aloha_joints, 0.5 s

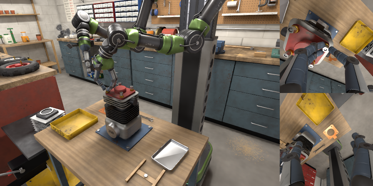R joints 23 15 107 41 -106 121, 535 -335 310, 0 0 -100, -59 -81 0, 126, tips 0 -75 146, 12 74 147, -12 74 147. L joints -33 29 75 19 -69 149, 587 -146 254, 2 1 -100, 45 -89 0, 10, tips 0 14 145, 12 -12 146, -12 -14 147. Torso joints 755. Base. Camera 1027 395 549, -70 -56 -44, -61 79 -4
[-0.580, 0.513, 1.315, 0.327, -1.208, 2.594, 0.08, 0.000, 0.014, 0.145, 0.012, -0.012, 0.146, -0.012, -0.014, 0.147, 0.393, 0.261, 1.874, 0.708, -1.853, 2.111, 1.00, 0.000, -0.075, 0.146, 0.012, 0.074, 0.147, -0.012, 0.074, 0.147, 0.755, 0.000, 0.000, 0.000]

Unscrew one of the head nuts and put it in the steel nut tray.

[-0.511, 0.658, 1.063, 0.714, -1.725, 1.440, 0.15, 0.000, 0.018, 0.145, 0.012, -0.018, 0.146, -0.012, -0.018, 0.147, 0.393, 0.261, 1.874, 0.708, -1.853, 2.111, 1.00, 0.000, -0.075, 0.146, 0.012, 0.074, 0.147, -0.012, 0.074, 0.147, 0.755, 0.000, 0.000, 0.000]
